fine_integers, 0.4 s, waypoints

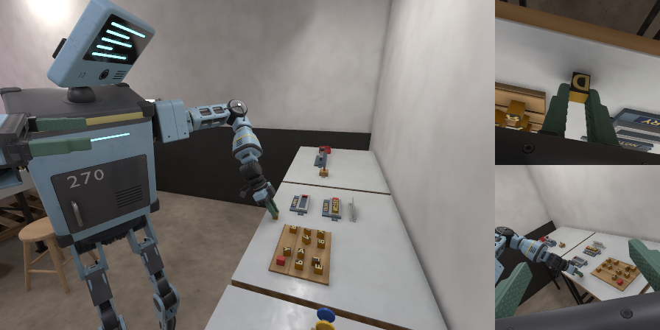R 412 -72 492, 14 99 -7, 98 -15 -13, 110. L 355 527 30, 45 22 -86, -44 90 -1, 19. Base. Camera 918 -134 578, -69 63 -36, 68 73 -3
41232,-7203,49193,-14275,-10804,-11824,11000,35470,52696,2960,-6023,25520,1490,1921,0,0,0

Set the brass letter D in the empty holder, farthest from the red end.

41231,-7198,49190,-14252,-10827,-11837,11000,35470,52718,4360,-6026,25513,1503,1017,-4,-1,0
